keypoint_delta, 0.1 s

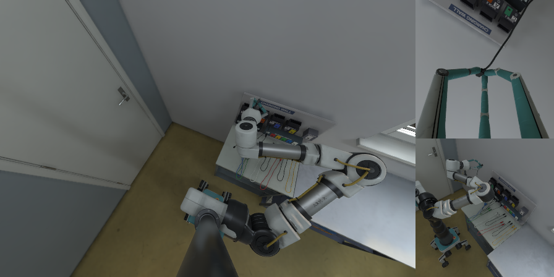R 249 582 474, 38 41 83, -91 0 41, 4, tips 0 -17 197, 2 3 198, -4 2 200. Base. Camera 1942, 0 91 42, 100 0 0

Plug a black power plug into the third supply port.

R500500500548500478452500522t500531487i461475473m544475470 B500500500
